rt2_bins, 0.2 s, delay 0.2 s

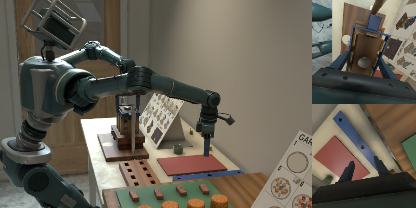R 417 -580 129, 0 0 -100, -74 -68 0, 56. L 356 -109 193, 0 0 -100, 93 -37 0, 86. Base. Camera -561 -1476 658, 60 76 -26, 79 -62 3

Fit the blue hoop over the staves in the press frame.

0 127 128 128 128 128 128 124 128 128 128 128 128 128 77 128 128 128
